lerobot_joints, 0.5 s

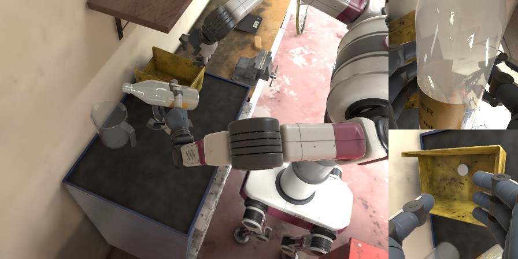R joints 107 0 78 74 -100 -92 -104, 611 9 232, 43 -29 -85, -89 -1 -45, 42, tips 0 -30 145, 23 29 146, 0 29 147, -23 29 147. L joints 119 36 10 101 96 -62 -15, 618 199 200, 64 -77 0, -33 -28 90, 67, tips 0 43 145, 23 -41 146, 0 -42 147, -23 -43 147. Torso joints 336. Camera 326 771 957, 17 -53 -83, -92 -38 5
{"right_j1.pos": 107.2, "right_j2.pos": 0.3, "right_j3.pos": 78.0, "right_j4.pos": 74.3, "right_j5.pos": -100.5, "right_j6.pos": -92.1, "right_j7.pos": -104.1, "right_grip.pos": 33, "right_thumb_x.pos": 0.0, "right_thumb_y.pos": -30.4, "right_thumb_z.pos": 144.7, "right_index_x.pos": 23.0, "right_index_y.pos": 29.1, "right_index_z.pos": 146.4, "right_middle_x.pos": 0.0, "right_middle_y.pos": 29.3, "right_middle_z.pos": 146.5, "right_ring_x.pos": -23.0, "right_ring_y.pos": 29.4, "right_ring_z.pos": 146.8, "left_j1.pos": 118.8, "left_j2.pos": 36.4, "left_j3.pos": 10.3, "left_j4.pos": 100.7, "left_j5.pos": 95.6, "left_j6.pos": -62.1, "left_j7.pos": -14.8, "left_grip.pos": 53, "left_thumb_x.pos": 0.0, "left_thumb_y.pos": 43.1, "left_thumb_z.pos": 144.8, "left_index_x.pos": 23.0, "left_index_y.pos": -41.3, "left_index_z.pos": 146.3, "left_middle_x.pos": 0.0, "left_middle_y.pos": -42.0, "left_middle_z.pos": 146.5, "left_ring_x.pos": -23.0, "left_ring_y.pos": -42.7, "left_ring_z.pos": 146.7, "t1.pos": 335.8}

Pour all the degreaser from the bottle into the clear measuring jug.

{"right_j1.pos": 107.6, "right_j2.pos": 0.3, "right_j3.pos": 78.1, "right_j4.pos": 74.5, "right_j5.pos": -99.8, "right_j6.pos": -92.6, "right_j7.pos": -104.0, "right_grip.pos": 33, "right_thumb_x.pos": 0.0, "right_thumb_y.pos": -30.3, "right_thumb_z.pos": 144.0, "right_index_x.pos": 23.0, "right_index_y.pos": 29.7, "right_index_z.pos": 146.7, "right_middle_x.pos": 0.0, "right_middle_y.pos": 29.3, "right_middle_z.pos": 146.3, "right_ring_x.pos": -23.0, "right_ring_y.pos": 29.3, "right_ring_z.pos": 146.8, "left_j1.pos": 112.3, "left_j2.pos": 35.4, "left_j3.pos": 12.5, "left_j4.pos": 92.2, "left_j5.pos": 94.0, "left_j6.pos": -63.4, "left_j7.pos": 1.9, "left_grip.pos": 42, "left_thumb_x.pos": 0.0, "left_thumb_y.pos": 25.7, "left_thumb_z.pos": 142.2, "left_index_x.pos": 23.0, "left_index_y.pos": -33.4, "left_index_z.pos": 145.8, "left_middle_x.pos": 0.0, "left_middle_y.pos": -32.9, "left_middle_z.pos": 145.9, "left_ring_x.pos": -23.0, "left_ring_y.pos": -32.5, "left_ring_z.pos": 145.9, "t1.pos": 335.9}
